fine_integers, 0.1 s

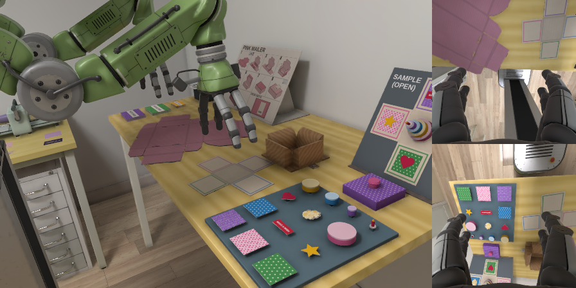R 372 -243 217, 4 -12 -99, 3 99 -12, 126, tips 18 -74 147, 18 74 147, -18 74 147, -18 -74 147. L 357 152 249, 0 0 -100, 0 -100 0, 126, tips 18 74 147, 18 -74 147, -18 -74 147, -18 74 147. Base. Camera 58 -827 476, 40 83 -39, 87 -48 -10
37165,-24348,21687,461,30890,-1873,12610,1842,-7390,14665,1842,7374,14670,-1842,7374,14670,-1842,-7372,14671,35694,15211,24901,-31405,23,8,12610,1842,7402,14657,1842,-7409,14653,-1842,-7409,14653,-1842,7410,14653,0,0,0

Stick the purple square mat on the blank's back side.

37073,-24408,21366,459,30894,-1868,12610,1842,-7285,14667,1842,7268,14672,-1842,7268,14672,-1842,-7267,14673,35670,15237,24907,-31405,21,-10,12610,1842,7402,14657,1842,-7409,14653,-1842,-7409,14653,-1842,7410,14653,-4,-17,0
